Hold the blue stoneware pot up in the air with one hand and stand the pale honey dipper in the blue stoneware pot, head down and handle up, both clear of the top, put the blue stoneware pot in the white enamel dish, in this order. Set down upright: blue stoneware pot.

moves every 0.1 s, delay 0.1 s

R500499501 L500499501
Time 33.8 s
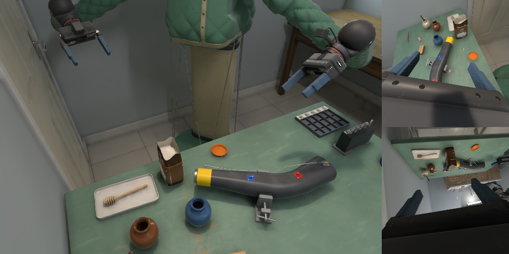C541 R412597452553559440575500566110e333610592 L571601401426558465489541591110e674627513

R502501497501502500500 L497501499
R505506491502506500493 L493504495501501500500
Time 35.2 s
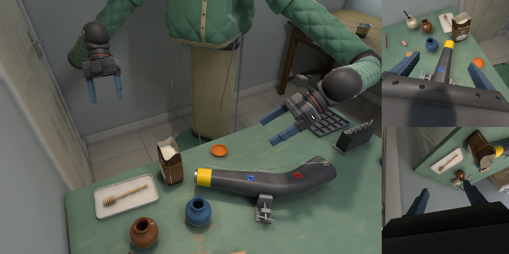C541 R429620418514577437599485503077e356638545 L549620378422561488504525597110e669619481

R515520472508518499500 L477517479504505501500
R515520471508518499494e531508456 L478517479504504501500
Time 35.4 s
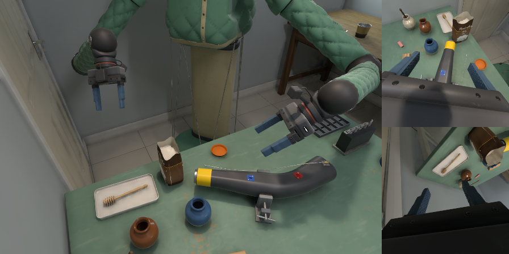C541 R432625412506580441598484489072e363642536 L544624373421561494508521597110e665621474

R516520472508518499500e520495455 L478517479504504500500
R516520472508518499495e509482455 L477516479504504500500
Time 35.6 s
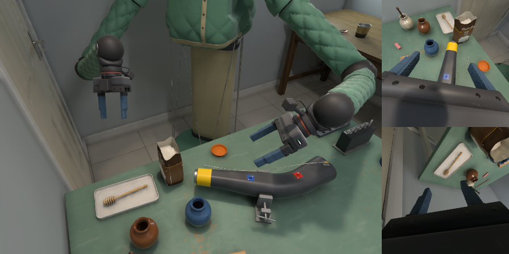C541 R435629406500584445596484475066e369644528 L540628368420561498511518598110e659624469

R515520472508519498500e506475454 L477516478504505500500
R515520472508518498495e508474454 L477517479504505500500
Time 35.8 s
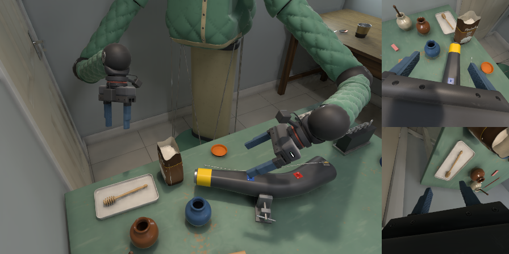C541 R439634400493587451591486462061e371640519 L535632363420560503514515598110e653627463

R516519473508518498500e510473454 L477517479505504501500
R516519474508518499496e512472455 L477518479505504501500
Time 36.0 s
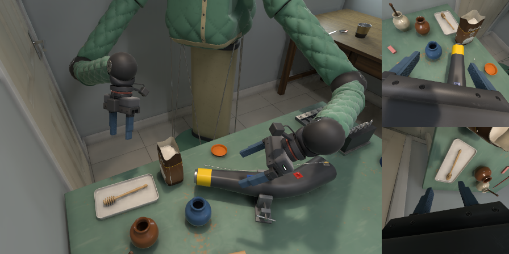C541 R442639393488590457585487450056e372635510 L530636359420560508518511598110e646629458

R514517476508518499500e513473457 L478517480505505500500
R513517479508518498497e514473460 L478518481505506500500
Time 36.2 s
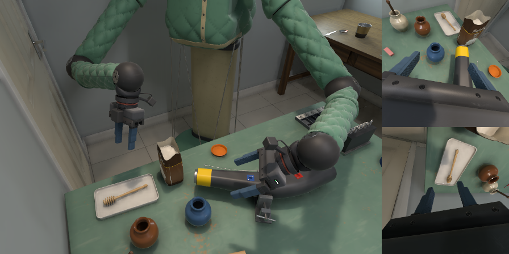C541 R445643388484592464578490438052e375630501 L526640354420559513521508597110e639631453

R511516481508518498500e515473462 L477519483505505500500
R510515483507518498496e515472465 L478519485503503500500
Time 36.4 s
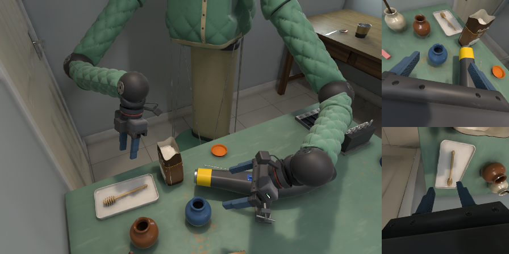C541 R448647383480594472569493428049e377624493 L521645350421558519526504597110e632633448

R510521482506515499500e514470466 L480519490502502500500
R510528481504510499500e517479472 L484519497
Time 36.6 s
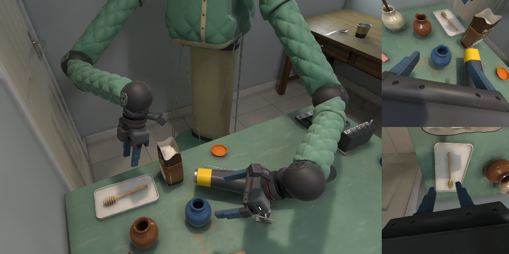C541 R449650380479595478561496421045e379618487 L518648347421558521527502596110e625634444

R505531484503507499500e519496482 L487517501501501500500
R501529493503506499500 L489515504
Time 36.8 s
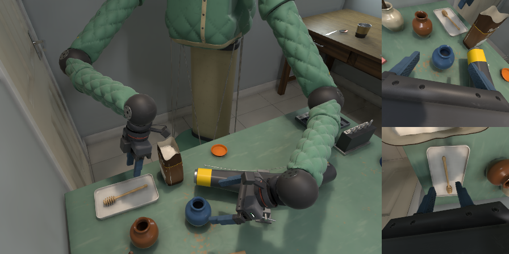C541 R452657375477596484554499416045e382613481 L514653346421557523528501596110e621635443

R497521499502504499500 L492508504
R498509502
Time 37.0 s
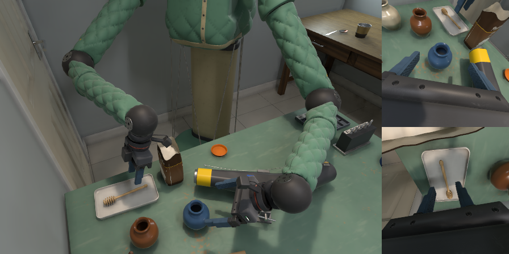C541 R452664374477597488550501413045e384615480 L512656346421557524529500596110e619637442

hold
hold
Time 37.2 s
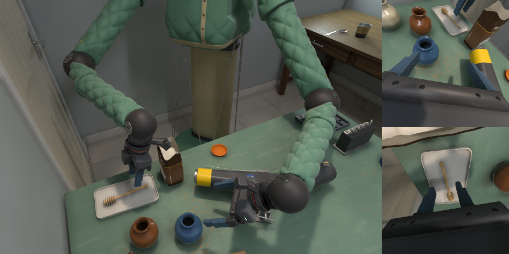C541 R451665374477597488550501413045e385616480 L511657346421557524529500596110e619637443

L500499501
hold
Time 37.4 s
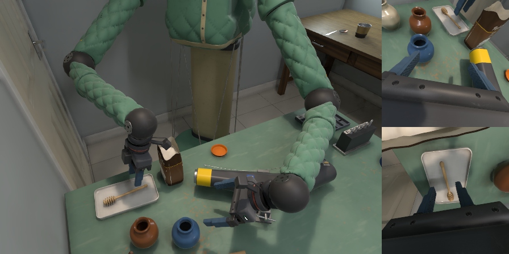C541 R452665374477597488550500413045e385616480 L511657346421557524529500596110e619637443

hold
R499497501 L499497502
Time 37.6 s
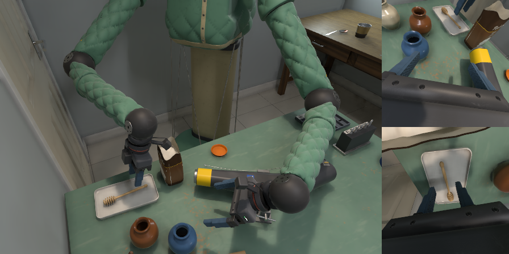C541 R452665374477597488550500413045e385616480 L511657346421557524529500596110e619637443

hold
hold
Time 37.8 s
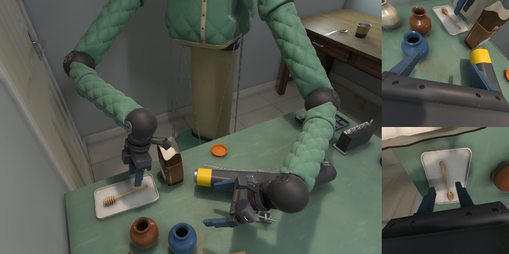C541 R451665374478597488550500413045e385616480 L511657346421557524529500596110e619637443

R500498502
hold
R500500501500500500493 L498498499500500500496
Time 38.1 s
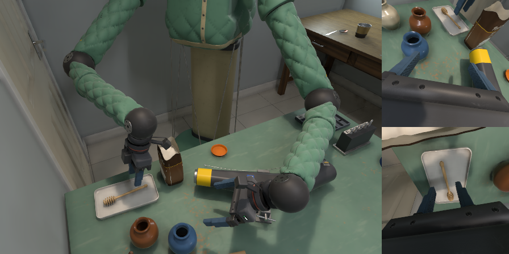C541 R451664374478597488550500413045e385616480 L511657347421557524529500596110e619637443

R498505500 L493499492
R497510500499500500487 L488501484500500500490
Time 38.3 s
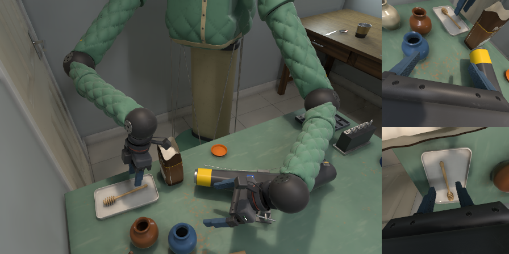C541 R452665374477597488550501413045e385616480 L511657346421557524529500596110e618637443

R496514499 L483503477
R496515499 L479504474500500499494
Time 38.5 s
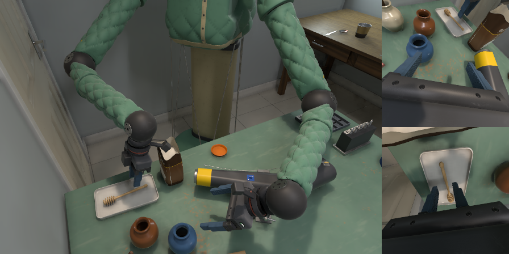C541 R451668374477597487550500413032e385617481 L508657342421557524529500596100e615637440

R496515499 L474507471
R496514500 L472511473
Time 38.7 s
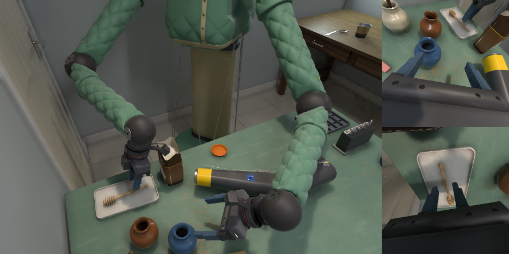C541 R450671373477597487550500413032e385618481 L504659336422557524529499596094e608636436

R497512500 L473517482
R497510501500500500497 L475520491
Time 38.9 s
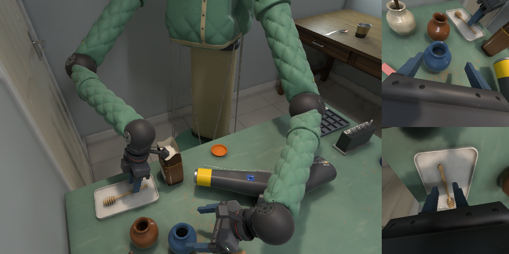C541 R449674373477597487550500413032e386618482 L498662330422557525529499596094e600635431

R498507500500500500497 L480521500
R498506500 L484518504499500500497
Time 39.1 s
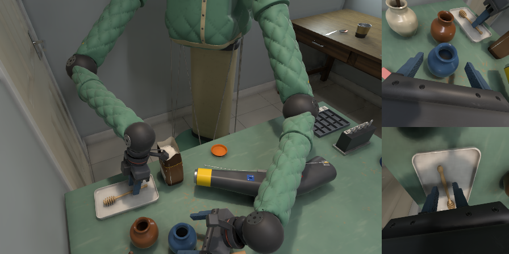C541 R449677372477597487550500413032e386619482 L493667328422557524529499596094e594635430

R499505500 L488514505
R498504501 L492509504
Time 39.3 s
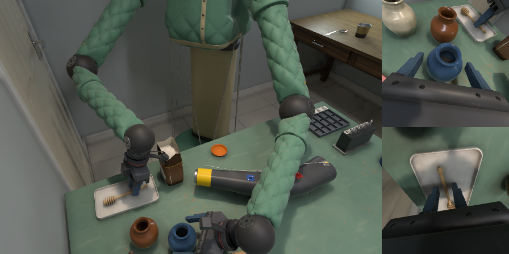C541 R449678372477597487550500413029e386620482 L490671329422557524529500596094e591636430

L495504503500500500497
hold
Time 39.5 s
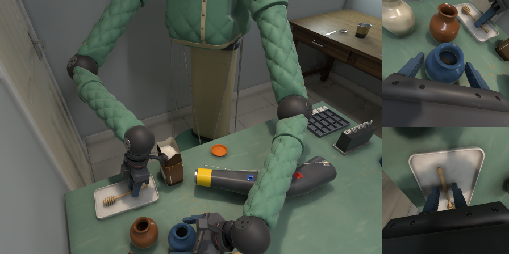C541 R448679372477597487550500413029e387620482 L489673330422557524529500596091e590637430

hold
R500498501499500500471 L500498501499500500460
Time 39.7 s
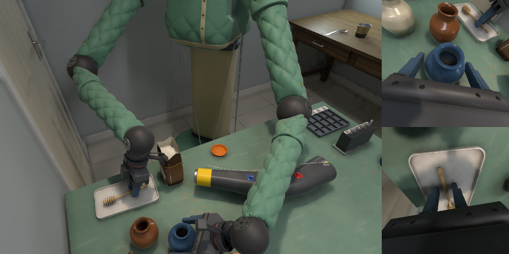C541 R448679372477597487550500413029e387620482 L488673330422557525530500596091e589637430

L500498501499500500460
L500498501500500499460
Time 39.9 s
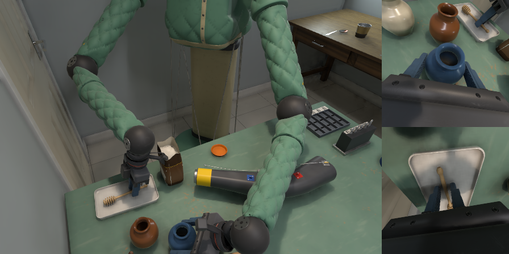C541 R448679372477596487550500413012e387620482 L488673330422557524530500596078e589637430

L500498501500500499490
L500498501500500500490
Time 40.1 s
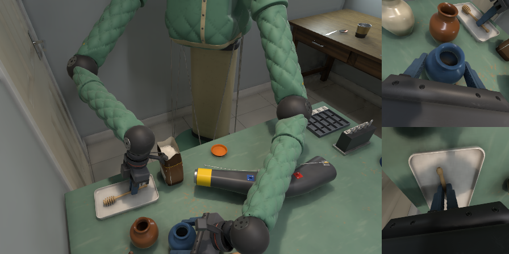C541 R448679372477596487550500413007e386620483 L488673330422558525530499596078e589637430

L500498501500499500490
hold
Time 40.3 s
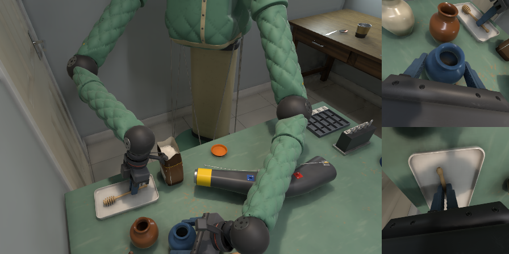C541 R448679372477596487550500413007e387620482 L488673330422557525530499596078e589637430

L500498501499500500500
hold
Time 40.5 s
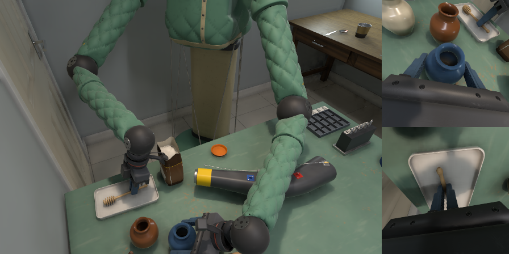C541 R448679372477596487550500413007e387620482 L488673330422557524529499596078e589637430

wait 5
L500497502
hold
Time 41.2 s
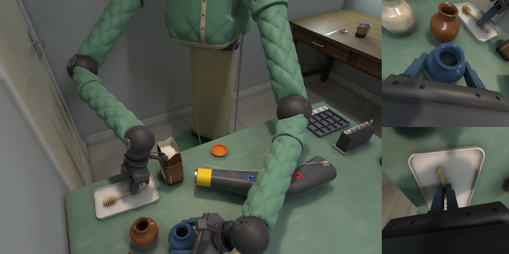C541 R448679372477596487550500413007e387620482 L488673330422557524529500596078e589637430

hold
R500497502 L499496501
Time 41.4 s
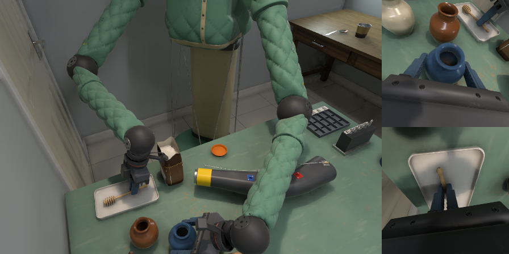C541 R448679372477596487550500413007e387620482 L489673330422558524529500596078e590637430

R500487502501501498500 L499491501
R501475501501502495500 L500484502
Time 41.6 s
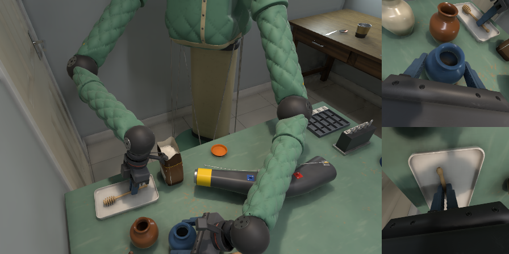C541 R448679372477596487550500413007e386620483 L489673330422558524529500596078e590637430

R501462500501503493500 L500478502
R502455501501503492500 L500474501
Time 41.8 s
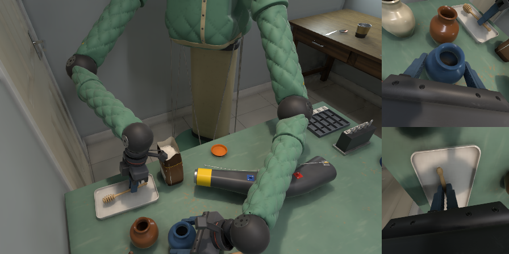C541 R448675372480597488548499413007e386619482 L488670330422558524529500596078e590637430

R504452500501504490500 L500471501
R505454500501505487500 L501468501
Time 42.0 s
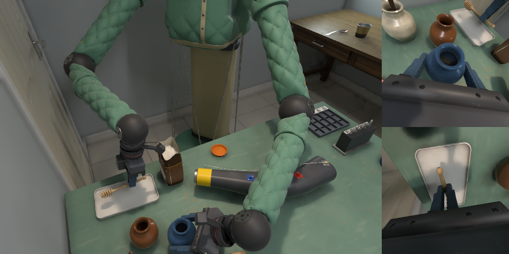C541 R449666372485598489546497411007e384617482 L488666330422558524529500596078e591636430

R506456499502506484500 L500466501
R506457498502506482500 L499463501
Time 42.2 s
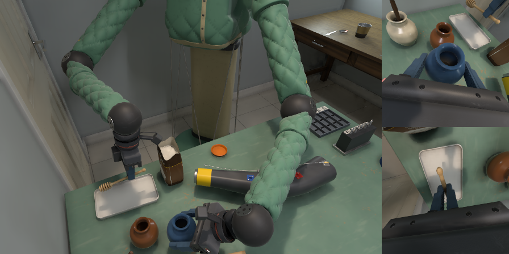C541 R450657372493599490543494410007e383616482 L489660330422558524529500596078e592635429

R508455497502507481500 L498462503
R509453497502507481500 L498462505e498487490
